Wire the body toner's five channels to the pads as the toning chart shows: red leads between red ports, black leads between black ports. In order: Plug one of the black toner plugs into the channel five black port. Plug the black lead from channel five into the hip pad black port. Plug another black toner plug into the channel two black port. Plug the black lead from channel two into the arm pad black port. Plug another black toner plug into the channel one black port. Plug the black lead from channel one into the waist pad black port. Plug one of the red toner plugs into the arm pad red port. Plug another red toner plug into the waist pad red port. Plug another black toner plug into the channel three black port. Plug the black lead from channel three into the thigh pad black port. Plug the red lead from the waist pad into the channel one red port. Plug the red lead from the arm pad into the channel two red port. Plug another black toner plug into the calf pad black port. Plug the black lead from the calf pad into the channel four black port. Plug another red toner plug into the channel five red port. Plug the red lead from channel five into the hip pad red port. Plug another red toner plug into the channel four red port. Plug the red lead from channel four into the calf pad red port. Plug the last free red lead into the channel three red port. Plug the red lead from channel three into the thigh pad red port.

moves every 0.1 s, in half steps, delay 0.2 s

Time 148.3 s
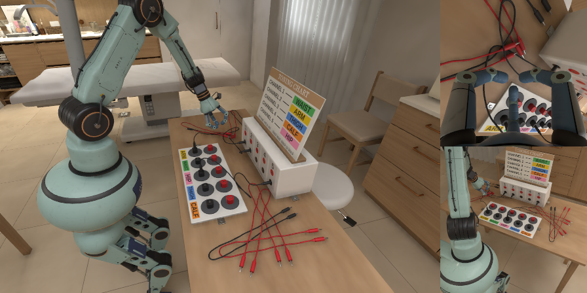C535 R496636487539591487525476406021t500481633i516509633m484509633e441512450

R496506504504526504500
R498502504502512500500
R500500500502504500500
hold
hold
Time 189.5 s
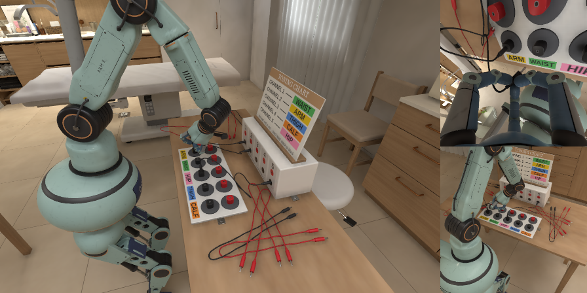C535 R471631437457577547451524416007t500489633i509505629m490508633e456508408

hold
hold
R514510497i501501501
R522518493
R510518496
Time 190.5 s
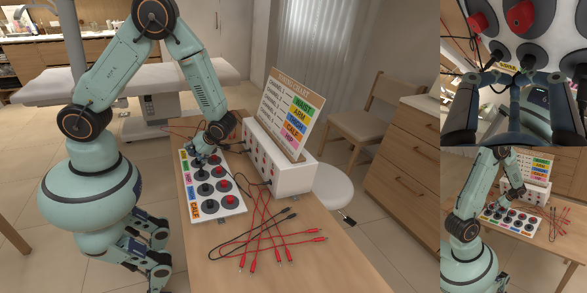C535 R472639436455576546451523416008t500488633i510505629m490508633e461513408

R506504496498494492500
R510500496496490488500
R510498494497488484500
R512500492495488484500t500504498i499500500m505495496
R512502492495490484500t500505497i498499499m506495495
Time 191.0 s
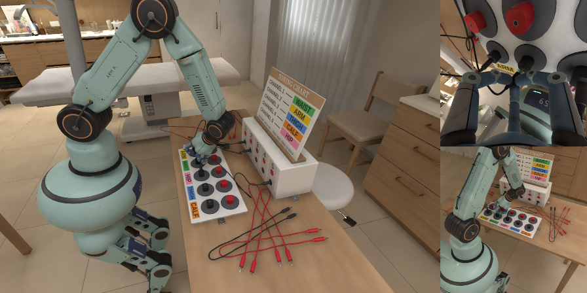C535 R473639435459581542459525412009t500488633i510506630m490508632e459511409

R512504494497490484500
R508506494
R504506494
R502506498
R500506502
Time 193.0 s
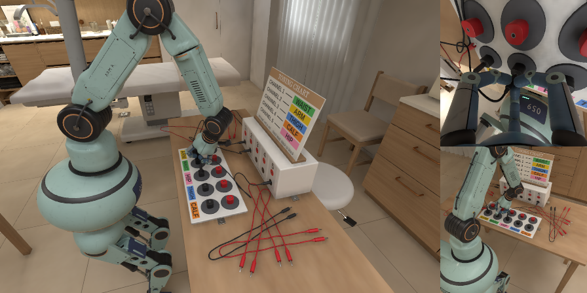C535 R476642433464586537467526409011t500486632i510506629m488510632e458510410

Ri503501502m499499500
R500496500i503502503
R498482502m499499500
R496470506i502501502
R496478506
R498492502
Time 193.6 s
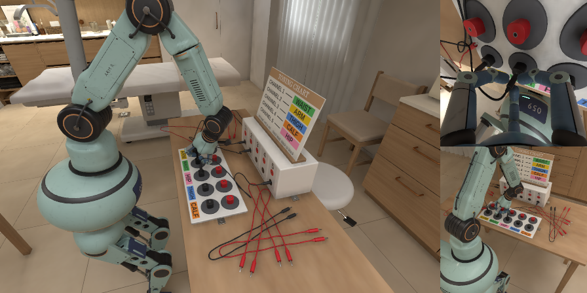C535 R475638434465586537467526409018t500483632i514508632m485509632e456508410

hold
Rt500505500i496498500m504497500
hold
Ri496497500
Rt500504500i496497500m504498500
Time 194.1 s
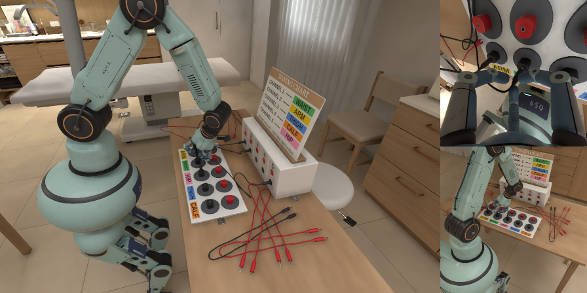C535 R475637434465586537467526409014t500486632i513508633m487508632e455507410

Rt500504500i498499500m504498500
Rt500504501i500501500m502499500
Rt500503498i494497496m505497496
Rt500510492i484491488m515491488
Rt500514488i479488481m521488481
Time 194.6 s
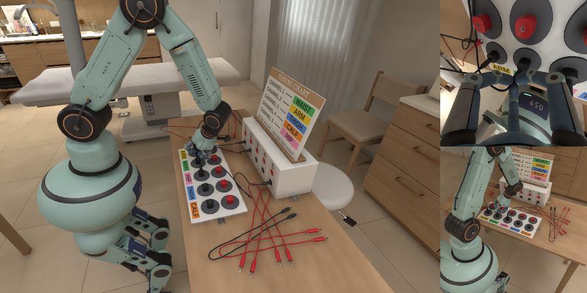C535 R475637434465586537467526409006t500491633i510506633m490506633e455507410

Ri480488482
Rt500516487i478487480m522487479
R500506500t500518485i479488480m523486476
R500512500i480488481m523486476
R500518500i479488481
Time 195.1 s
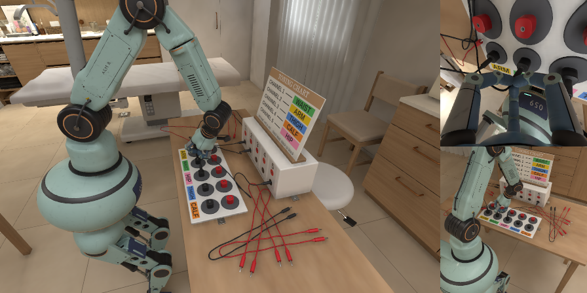C535 R475637434465586537467526409001t500492632i506503629m491505633e455507410

R502522500t500519484i479487480m525486474
R500524500
R500522500
R500522502
R500522504
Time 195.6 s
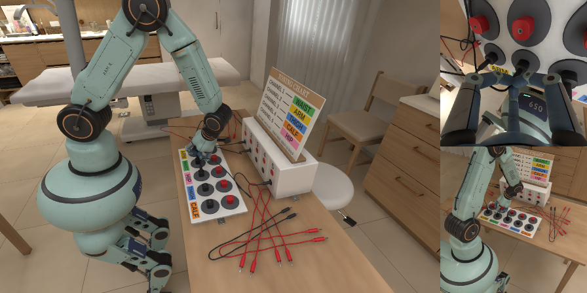C535 R475639434464586538467526409001t500491632i505503629m490505632e457509410

R498522504
hold
R498510504
R498498504i480489481m525486475
R498500504t500513489i486492488m519490483
R500504502t500500496i499499498m505497493
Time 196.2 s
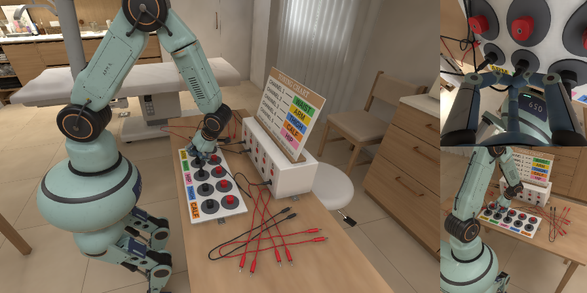C535 R475638434464586537467526409001t500491633i505503629m491505633e456508410

R500506502t500491500i509505503m494503499
R500504500t500490501i511507504m493505500
R506494494t500491502i512508505m492505502
R512488488t500497500m496503501
R512486488i502501501m499500500
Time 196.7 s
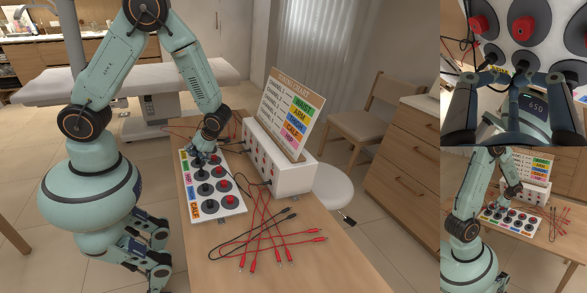C535 R475639434464586537467526409016t500483633i513507631m486508632e456508410

R508490492t500501500
R504496496
hold
hold
R508490492
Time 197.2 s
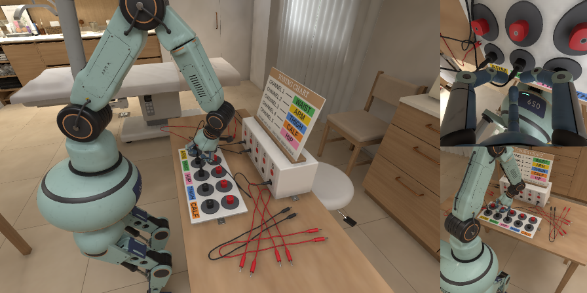C535 R477636432465586537467526409022t500481633i517510633m484509633e455508409

R519474485500500496500
R530444489501506480500
R538418501503512464500
R541410526506512452500
R542422550508512448500
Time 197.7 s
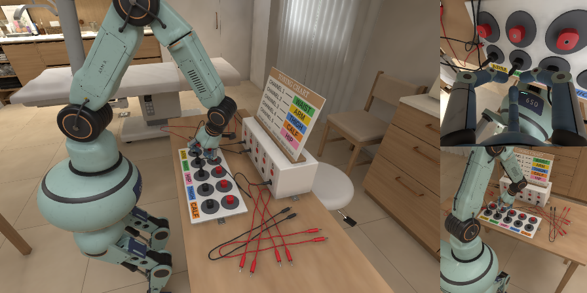C535 R484625430479589539467532411022t500482633i516510633m484509632e444499407

R535450577508510450500
R528474597506506452500
R518492609502504458500
R510502608495504464500
R504508606489506468500
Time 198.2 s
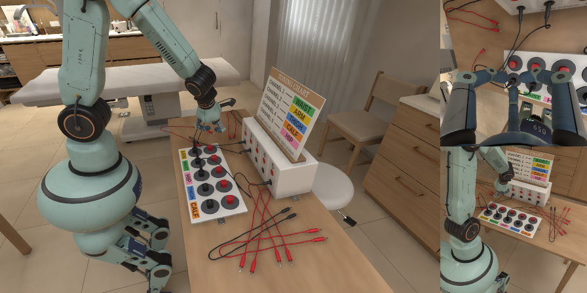C535 R494612449519588544478547415021t500482633i516510633m484509632e425491412

R500508598483508471500
R499508584479510477500
R495508572475510485500
R491512572470512491500
R485522583464516499500
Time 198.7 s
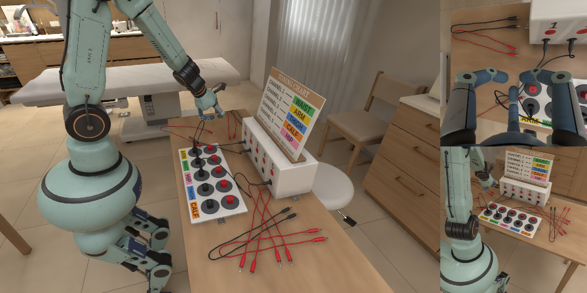C535 R495614475545585528483539410021t500482633i516510633m484509632e427493423

R481534593462518507500
R473548591465518515500
R461562581467516519500
R450574562471512523500
R446576542475506523500
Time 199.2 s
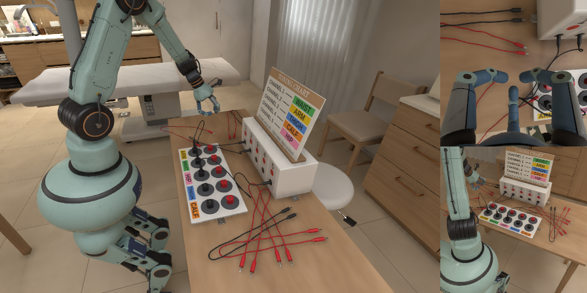C535 R489623497541591493468507406021t500482633i516510633m484509632e434508450

R451564518481502517500
R460548503488500512500
R474528497494498508500
R488514498
hold
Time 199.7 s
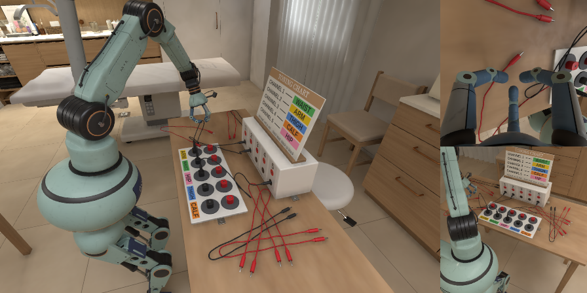C535 R476640504525593473465483408021t500482633i516510633m484509632e436520465

R500500498500500500500
hold
R500500500
R508506498
R526518491500502500500
R539528485500504500500
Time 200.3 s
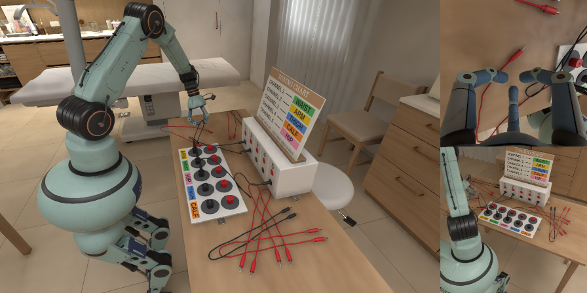C535 R475641503524593473466482408021t500482633i516510633m484509632e436521465

R536532487500506500500
R528530491
R516530495500502500500
R510526496500502500500
R506522498
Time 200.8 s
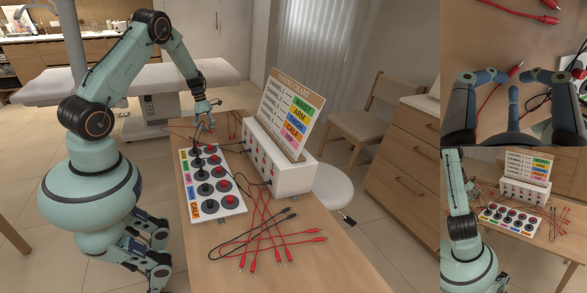C535 R484649500523593472463482409021t500482633i516510633m484509632e442527466

R502514500
R500510500
Ri499500501
R498508498
hold
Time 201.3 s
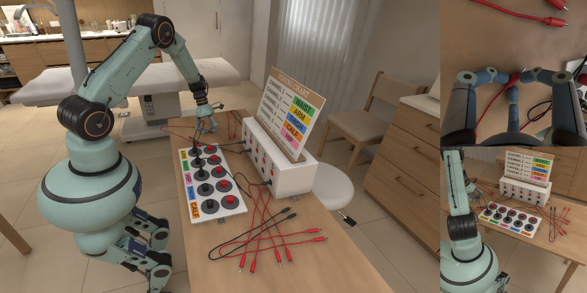C535 R485652500523593472462482409021t500482632i517509631m484509632e443529467

Rt500504500i496498501m504498500
hold
Rt500504500
Rt500504500m504498500
Rm504498500
Rt500498500i499500501m499500500
Rt500501499i498500500m502498498
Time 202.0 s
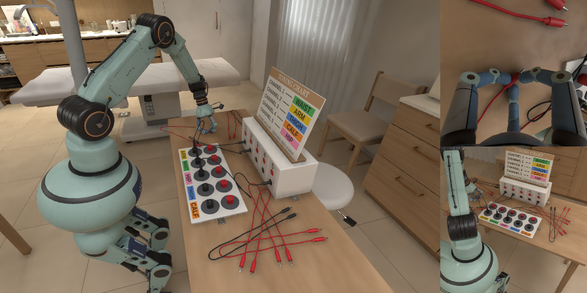C535 R485652500523593472462482409015t500486633i517508631m488507633e443529467

Rt500503497i495498498m504497496
R498504502t500505497i494497497m506496496
R494492506t500504498
R490476510i496499500
R488462512t500502499i501501503m502496498
R485456513i503502503
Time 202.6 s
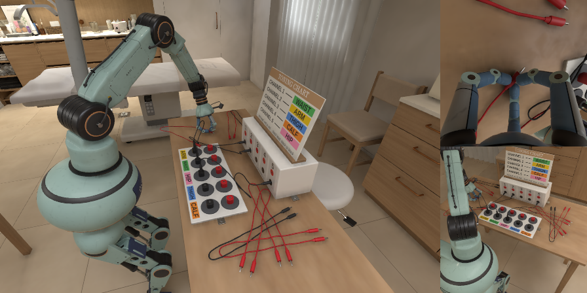C535 R483649502523593472462482409009t500487632i511506629m490508632e442528467

R483452515m502495497
R486458511t500503498i501500501
R492476506
R498494502
hold
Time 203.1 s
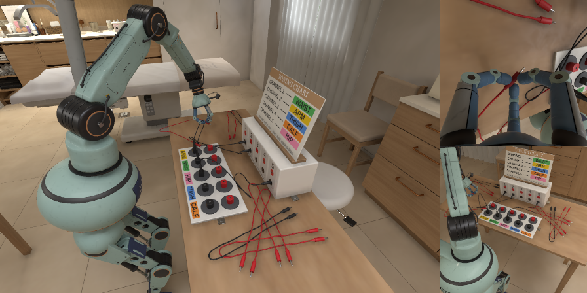C535 R480639504523593472462482409011t500487632i514507631m490507632e438522465

hold
R531482471521508485500
R560464442541514472500
R561458428551516476500i499499499m503495497
R547464432555516484500
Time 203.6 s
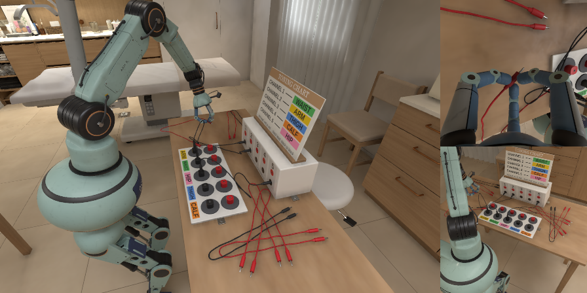C535 R489635497534593489455505411011t500487632i513507631m489507632e438514456

R536470435556518494500i500500499m502496498
R522476441554520504500i501500500
R512484454542516508500i499500500
R503490468528510509500t500502499i500501501m501498499
R503494476520508507500i501501501
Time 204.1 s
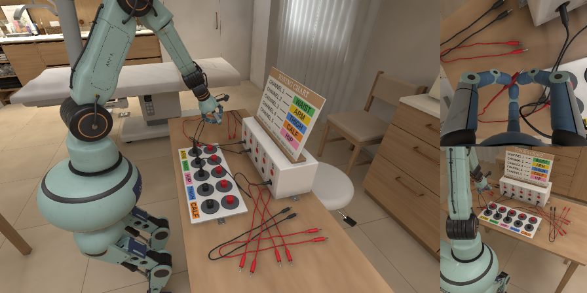C535 R496628483537590524443542429011t500487632i513507630m489506632e437501433

R503496476520508509500
R501496472522510513500
R494496458527514521500
R486500443537518533500
R478510439538520541500
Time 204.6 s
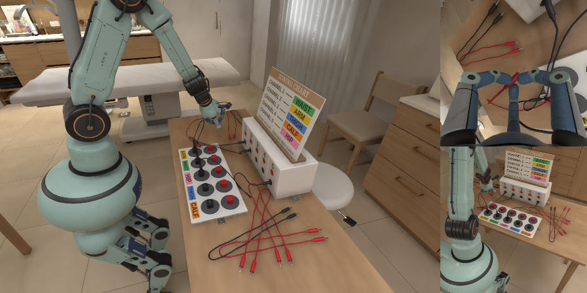C535 R496626475530587540432549446012t500487632i514508631m489507632e438499425

R472518441532518547500t500502498i499500500m502497498
R470530455524514545500i499500499
R473538469517510537500t500503498i498499499m503496497
R483532483507504524500
R490518492503502514500i499499500
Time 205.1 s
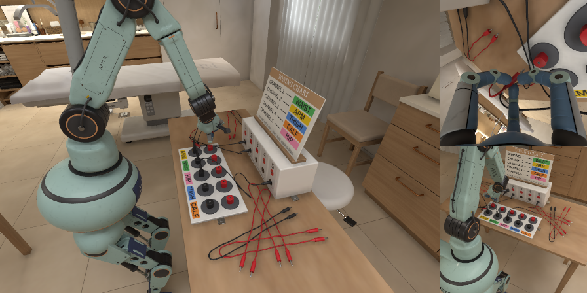C535 R488632462506580560410530469011t500487632i513508631m489506632e449504416

R494508498
hold
hold
hold
R508506490
R515510483
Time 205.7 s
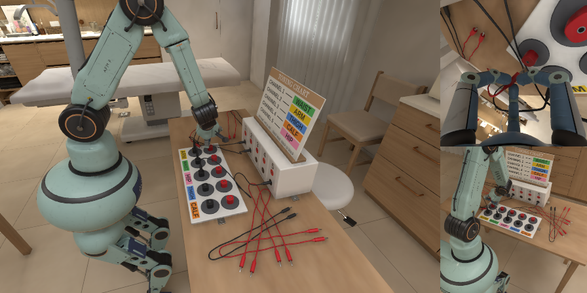C535 R486635461501579562408524471011t500487632i512507630m489506632e452506416

R506514492i501500501
R496516508
R489516514
R489514514
hold
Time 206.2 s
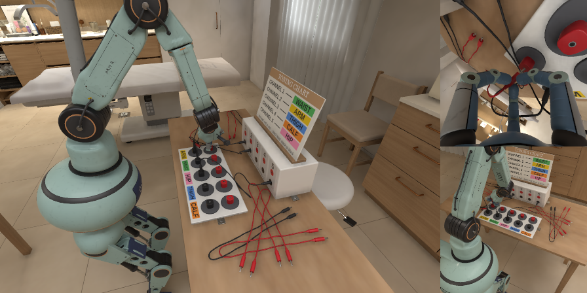C535 R487638460501579562408524470011t500487632i513507631m489506632e455508416

R500504500498498498500i498500499m505497497
R500502496494496498500
R500500492492494496500
R502500490490492494500
R502500488488492496500t500503499i501500501m502497498
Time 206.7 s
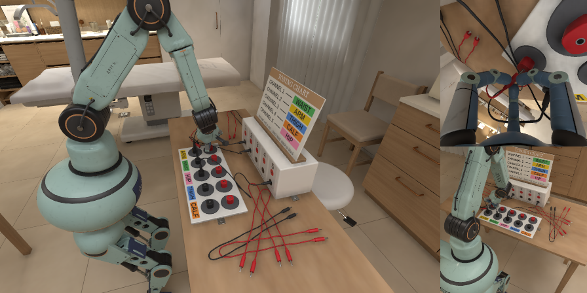C535 R486640460501581559409525467010t500487632i511507630m490507632e455508417

R502502488488492496500t500502499i501501501
R502504488490492496500t500503499i501500501m503497498
R502506490494496496500i499500500
R502506492t500504498i499499499m505496497
R500504498i498499498m506496496
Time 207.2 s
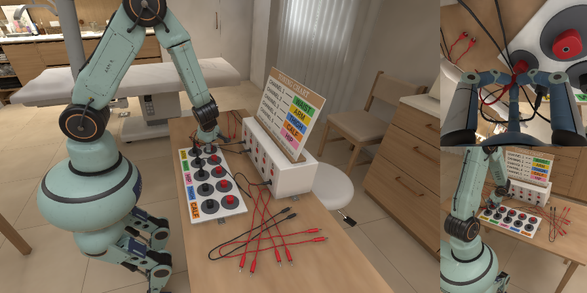C535 R487640457501586552413526459011t500487632i512507631m489507633e453507418

R500504502t500505497
Ri498499499m507495495
hold
hold
R500512500t500509495i494496496m512491491
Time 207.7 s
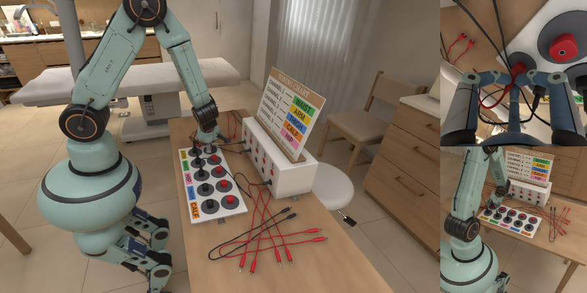C535 R487641457502586551413526459008t500488632i510506629m489508632e453507418

R500520500t500509494i493496494m512491490
R502516500t500503498i499499499m504497497
Rt500498500i505503502m499500500
Rt500496501i507504504m497501501
Ri504502503
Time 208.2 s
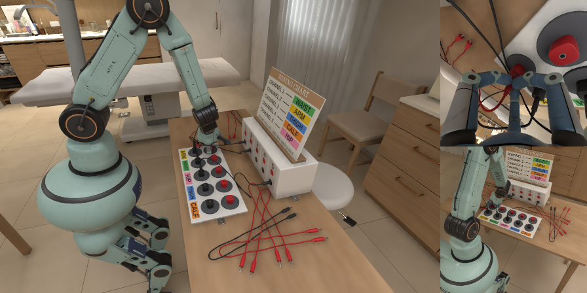C535 R487643457501586551413526459005t500488631i506503626m490508632e455508418

Rm498501500
R500496502t500499500
R502478504t500499500i501501501m498500500
R502462508t500499500i502502502
R500470506i503502502
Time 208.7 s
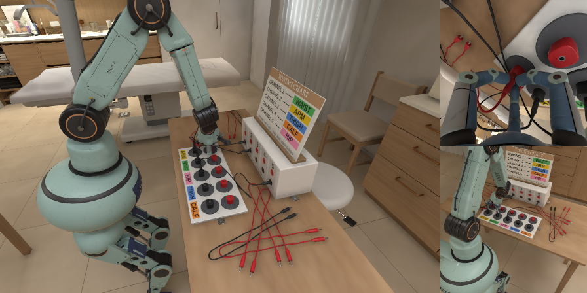C535 R487642457501586551412526459014t500484632i511506629m487510632e453507418

R500484502
Ri502501501
R502498500
Rt500499500i501501501m499499500
Rt500505500i497498501m504497500
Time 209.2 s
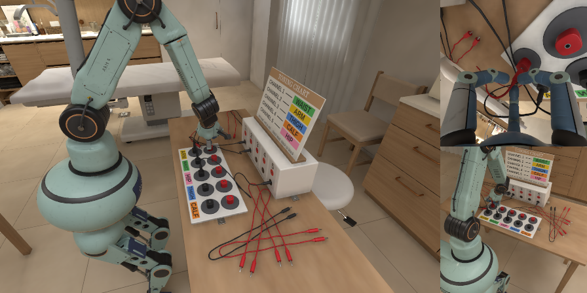C535 R488637458502586551413526459017t500483632i514508632m486509633e450504417

hold
Ri496498501m505497500
Rt500504500i496497500m505497499
Rt500504501i499500500m501500500
Rt500504500i500500499
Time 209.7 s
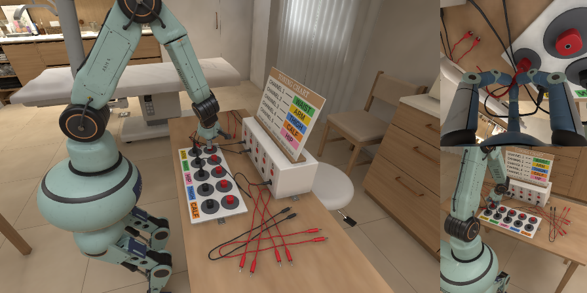C535 R488637458502586551413526459007t500489632i511506633m490506633e450504417

Rt500503497i493496495m507496495
Rt500510492i484490488m517490487
Rt500513489i480488483m520488482
Ri480489482m521488481
R500504502t500516487i478488480m522487478
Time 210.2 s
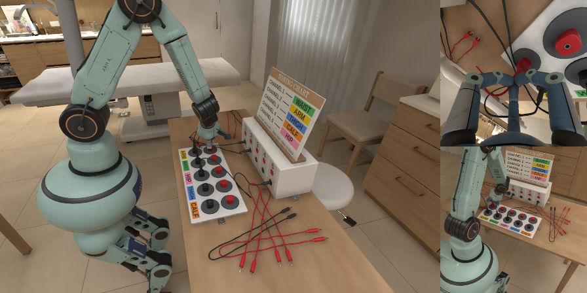C535 R487637458502586551413526459004t500491632i509505632m491505633e450504417

R500508502t500517485i476487478m524486475
R500514500t500518484m525485474
R500520500
R500524500
R502522500
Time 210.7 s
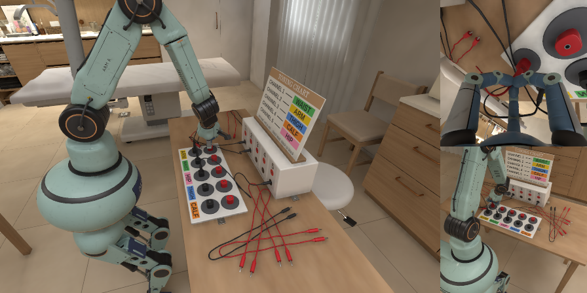C535 R487638458502586552413526459001t500491632i506503629m491505632e451505418

R502522500
R502524502
hold
R502522504
R502516504
R502502504
R502498504t500517486i482490484m523488478
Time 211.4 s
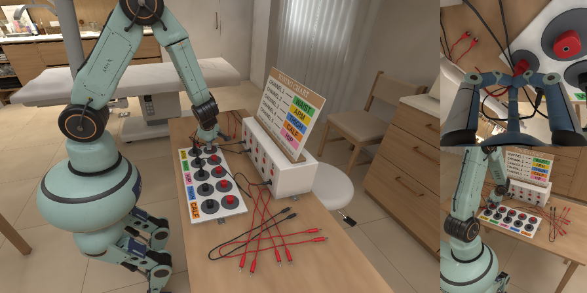C535 R487638458502585552413526459002t500491632i506503628m491504632e452506418

R502502504t500507493i492496494m512493489
R502506502t500495499i505503501m498501497
Rt500491501i510506504m493504500
R502500496t500490502i512508505m492505501
R500490488i511507505
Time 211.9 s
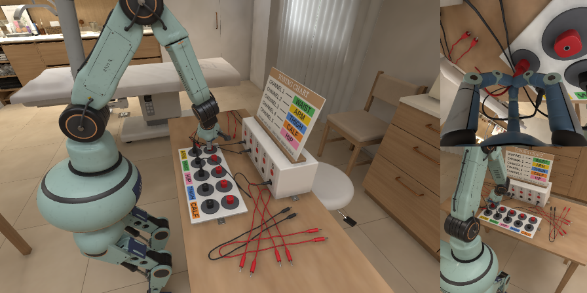C535 R487639458502586551413526459004t500489631i507504628m490505631e451506418

R499486484t500498500i505503502m498502500
R499488484i500500501
R500494490t500501500i498499500m501500500
hold
R500500500
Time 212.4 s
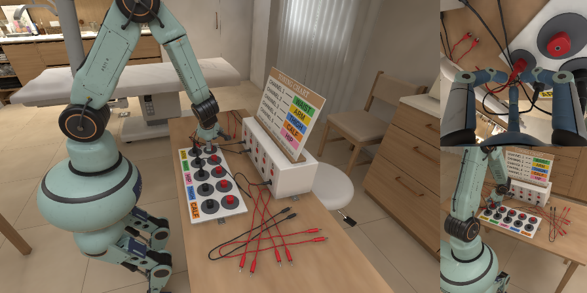C535 R487636455502586551413526459023t500481633i517510633m484510632e449504416

hold
R500500500
R500494494
R501486482
R509464486502506492500
R520434507509518476500
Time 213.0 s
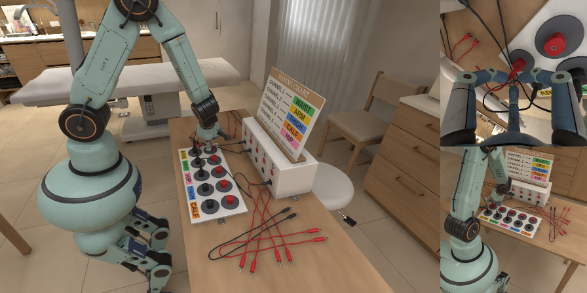C535 R488633452503586552412527460021t500482633i516509633m484510633e448503415

R531428533503518462500
R540440556488504456500
R538466567470492459500
R531492569457490466500
R526508567449490470500
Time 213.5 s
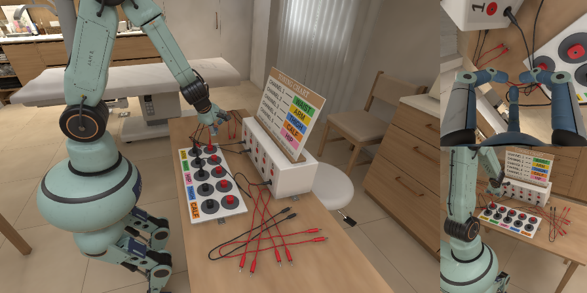C535 R498619465534585541425551458021t500482633i516509633m484510633e432494417

R520516567445490472500
R516520565445496480500
R512526560442506488500
R508528554446514502500
R506528546455522516500
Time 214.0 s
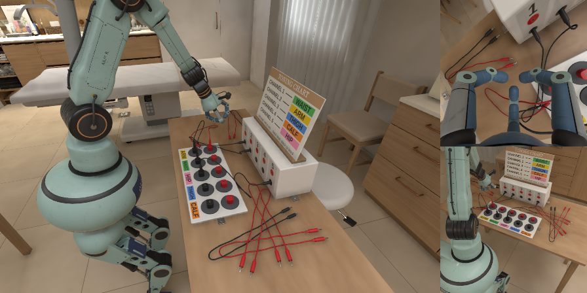C535 R502625481548588496433533433021t500482633i516509633m484510633e436502437

R507530538465528527500
R507530534477530533500
R513534534485530535500
R521540535491528536500
R525540531497524528500
